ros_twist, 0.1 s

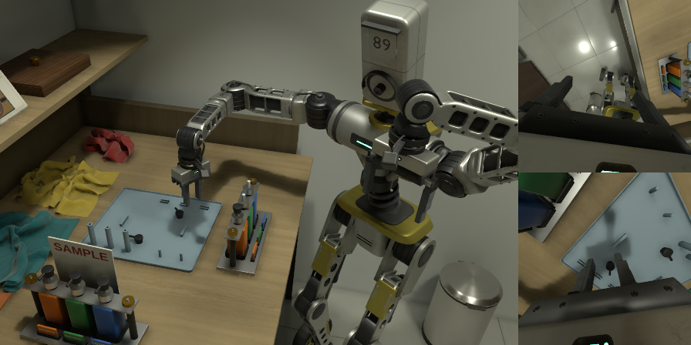R 419 -381 118, 0 0 -100, 100 8 0, 36. L 370 236 444, 0 0 -100, 0 -100 0, 110. Base. Camera 1060 587 977, -57 -61 -55, -74 67 4

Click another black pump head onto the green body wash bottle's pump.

right_twist: {linear: {x: 0.021, y: -0.166, z: -0.142}, angular: {x: -0.07, y: -0.02, z: -0.48}}
right_gripper: {position: 0.036}
left_twist: {linear: {x: 0.000, y: 0.000, z: 0.000}, angular: {x: 0.00, y: 0.00, z: 0.00}}
left_gripper: {position: 0.110}
cmd_vel: {linear: {x: 0.000, y: 0.000}, angular: {z: 0.00}}
